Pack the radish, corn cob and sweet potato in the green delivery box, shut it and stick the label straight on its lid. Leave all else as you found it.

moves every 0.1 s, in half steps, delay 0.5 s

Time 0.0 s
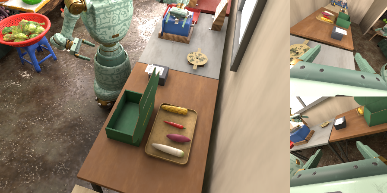C550 R413738541592539495488515402110e347761598 L550728607468542415406491531110e535730714

hold
L500498494504496500500
L501498485511488500482
L507500469520476503500
L519504456527466504472
L540510442527458509500
L558514428523452515495
L561512431518448519500e561424446
L552506446512446519500e541454450
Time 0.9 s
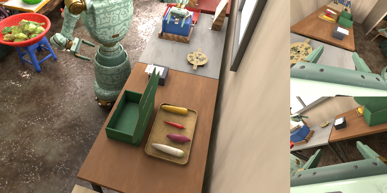C550 R413738541592539495488515402110e347761598 L550728605473547416404489525092e536729713

L532498462505452518500e523490459
L514492475502464512500
L504494488501480508500
L500496496499492503500
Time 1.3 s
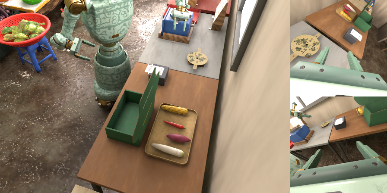C550 R413738541592539495488515402110e347761598 L560730591494561421403479491059e548715706

L498498501500498500500
L498498501
hold
L500500500
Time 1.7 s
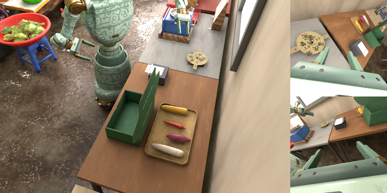C550 R413738541592539495488515402110e347761598 L565730584511564424413469461059e554710697

B501499500
B503498500
B506496499
B509493499
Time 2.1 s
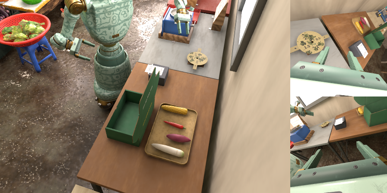C550 R413738541592539495488515402110e347761598 L565730584512564424414469460059e555711696

B512490499
B515488499
B518487498
B520485498
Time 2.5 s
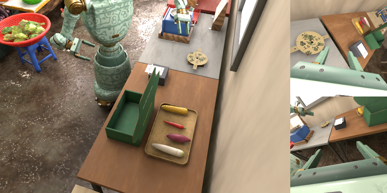C550 R413738540592539495488515402110e347761598 L565730583512564424414469460059e555711695

B522483497
B525481497
B527480497
B529478497
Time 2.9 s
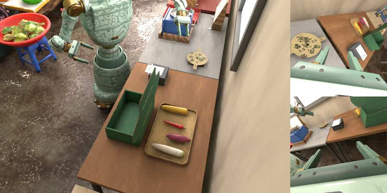C550 R412738533592539494488515402110e346761592 L564730575512564424414469460059e554711689

B530477497
B531476497
B532475497
B533475497
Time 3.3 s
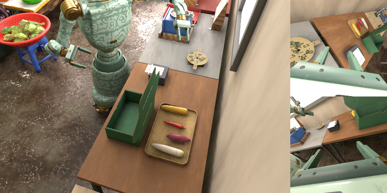C550 R410738521592539493487515402110e344761581 L562729562511564424414469461059e553711676

B534475496
B534474496
B533474496
B533475497
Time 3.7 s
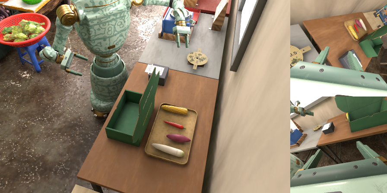C550 R407738504592539493486515402110e342761565 L559730544510564424413469462059e551711659

R499498503 B533475497
B532476497
B530477497
B528478497
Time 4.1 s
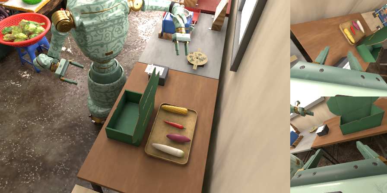C550 R403738486592539492485515402110e339761548 L556730524510564424413469463059e550711639

B527479497
B525481497
B523483497
B521485498
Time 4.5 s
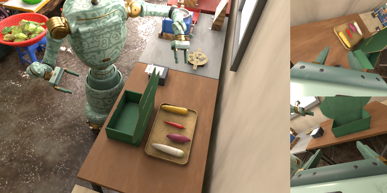C550 R399738469592539491484515402110e336761531 L553730505509564424412469463059e547711620

B518486498
B515488499
B512490499
B510493499
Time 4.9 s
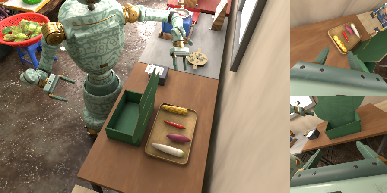C550 R396738455592539490483515403110e333761518 L550730490508564424412469464059e545711605

B507495499
hold
B502499500
B505498499
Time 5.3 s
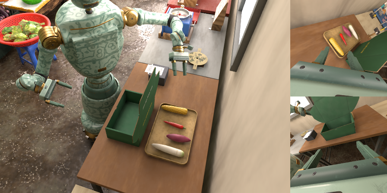C550 R394738446592539490483515403110e331761508 L548730480508564424412469465059e544711594

B510497499
B515495499
B520494499
B524492498
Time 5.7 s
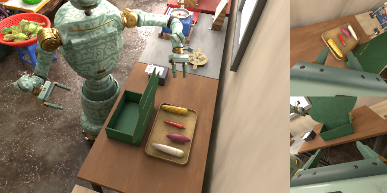C550 R393738443592539489482515403110e330761505 L548730477508564424412469465059e543711590

B527491498
B529491498
B530491498
B531490497
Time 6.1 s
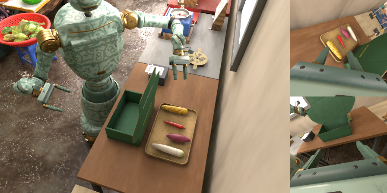C550 R394738438592539489482515403110e331761501 L548730472507564424412469465059e544711586

B530490497
B527491498
B524493498
B520494498
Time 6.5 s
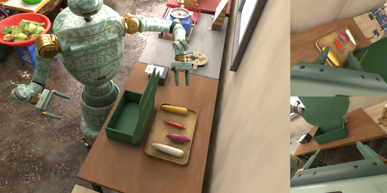C550 R395738426592539489481515403110e333761490 L550730459507564424412469466059e546711573

B516495499
B511496500
B506498500
hold
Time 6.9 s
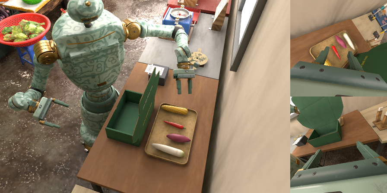C550 R397738413591539488481515403110e334761477 L551730445506564424411469466059e549711559

hold
hold
hold
L516498487507492512500
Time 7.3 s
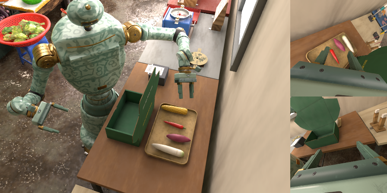C550 R397738407591539488481515403110e335761470 L552730438506564424411469466059e550711551

L530500471514482525500
L520514441521466526500
L498532417526450522500
L477542408526440511500
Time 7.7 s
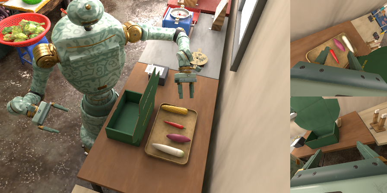C550 R397738407591539488480515403110e335761469 L552730438506564424411469466059e550711551

L463546411525440503500e489494354
L459544422520444496500e488458370
L461542432519448493500e486432381
L466534445517456493500e478434395
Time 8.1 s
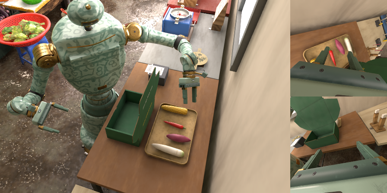C550 R398738407591539488480515403110e336761470 L556732429508573433425460447059e551716538

L473526459512466493500e471452415
L482516475507480495500e477474447
L492506490502492499500e489490478
hold
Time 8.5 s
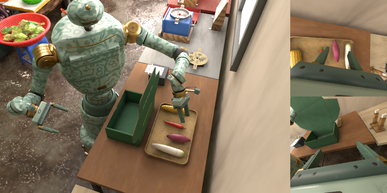C550 R398738407591539488480515403110e335761469 L549742411530584454456470416059e549715508

hold
L499502503500500500500
L498518501500496500500
L500538500500494500500e494514496
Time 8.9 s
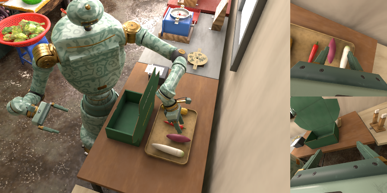C550 R397738407591539488480515403110e336761470 L544747403542585468474478406059e544704490

L499560498500492500500e493516492
L499576498500490500500e489522489
L498578501500492500500e488528492
L501570502e487526494
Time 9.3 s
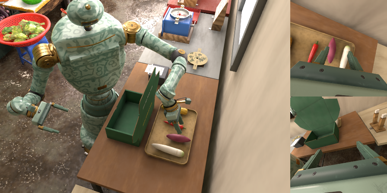C550 R397738407591539488480515403110e336761470 L544747403542585469475477406059e544704489

L499556503500498500500e490516495
L498542501e493506494
L500526500e499500496
L500512500e501496497
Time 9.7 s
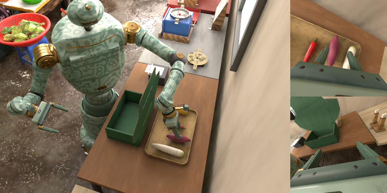C550 R397738407591539488480515403110e335761469 L544761402543586472481478404059e542708487

Le500498500
hold
hold
L498500501500500500479
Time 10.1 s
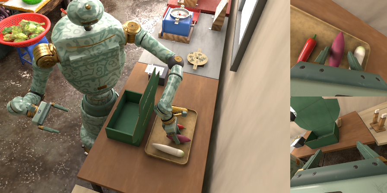C550 R397738407591539488480515403110e336761470 L544773402544585472482478404059e540712486

hold
hold
hold
hold
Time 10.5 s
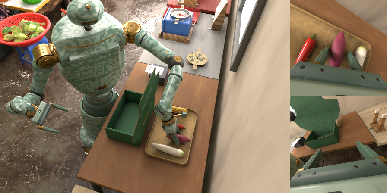C550 R397738407591539488480515403110e335761470 L544773402544585472482478404059e540711486

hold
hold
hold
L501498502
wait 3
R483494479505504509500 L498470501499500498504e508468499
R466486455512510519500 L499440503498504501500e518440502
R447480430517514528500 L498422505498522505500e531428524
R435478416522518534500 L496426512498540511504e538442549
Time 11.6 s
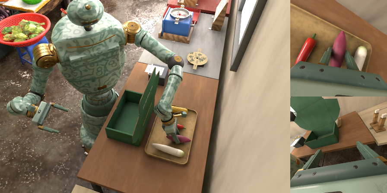C550 R397738407591539488480515403110e336761470 L544773402544586472482478404042e540711486

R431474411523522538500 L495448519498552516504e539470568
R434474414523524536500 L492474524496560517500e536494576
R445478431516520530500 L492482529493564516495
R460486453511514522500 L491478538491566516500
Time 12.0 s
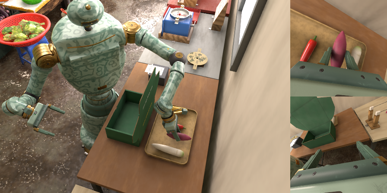C550 R393737400587548486475519405110e332758463 L544766403543585470479477405043e542705486

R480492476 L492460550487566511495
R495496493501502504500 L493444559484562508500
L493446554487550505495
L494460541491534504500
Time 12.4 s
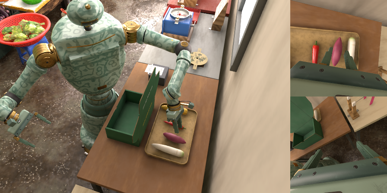C550 R379732382569571485455525414110e318740443 L542756407519588456447472420037e550698498

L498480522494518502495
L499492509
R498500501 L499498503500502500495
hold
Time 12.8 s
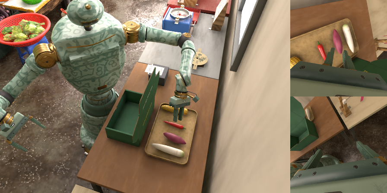C550 R375731377563576485450525417110e314731438 L541747418491584447420462454022e555697517

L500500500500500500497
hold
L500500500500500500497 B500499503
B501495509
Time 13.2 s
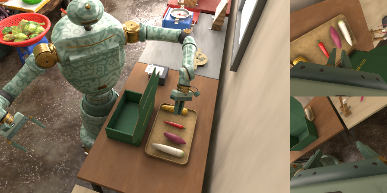C550 R375731377563576485450525417110e314731438 L540744422484582445415460465012e556695524

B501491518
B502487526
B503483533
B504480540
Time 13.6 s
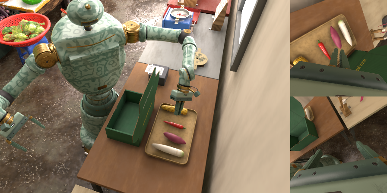C550 R375731377563576485450525417110e314731438 L540744422484582445415460465000e556695524

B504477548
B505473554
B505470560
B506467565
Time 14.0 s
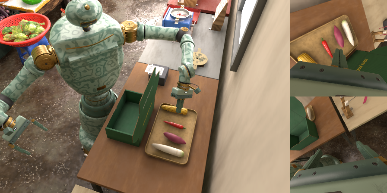C550 R380731373564576488455525414110e316732431 L542744427487582445417460460000e553695529

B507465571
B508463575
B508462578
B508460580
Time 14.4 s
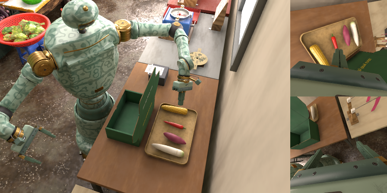C550 R394731363565576498468525408110e321731412 L547744440495582443424460449000e543695541

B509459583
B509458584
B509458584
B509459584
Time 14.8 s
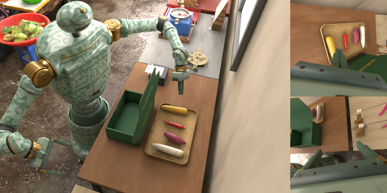C550 R417731352564576512488525404110e334731385 L549744460507582443437460434000e524695558

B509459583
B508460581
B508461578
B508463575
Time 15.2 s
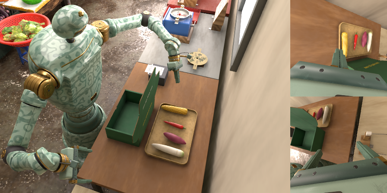C550 R445731346559576527512525404110e356731358 L546744484521582447455460420000e499695572

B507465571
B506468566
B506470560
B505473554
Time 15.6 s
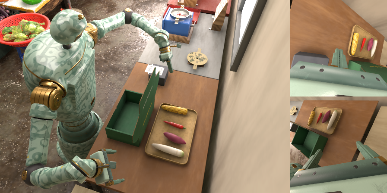C550 R473731347550576541536525410110e385731337 L538744505533582454476460412000e470695579

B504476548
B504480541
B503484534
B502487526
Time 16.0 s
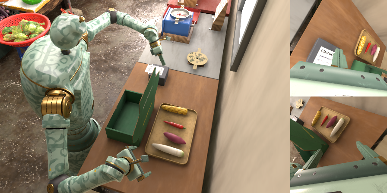C550 R497731353541576550553525419110e413731325 L527744522542582462495460408000e445695580

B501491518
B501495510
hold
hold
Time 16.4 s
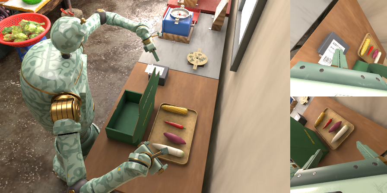C550 R511731360533576555564525427110e434731321 L519744531547582468507460409000e427695577

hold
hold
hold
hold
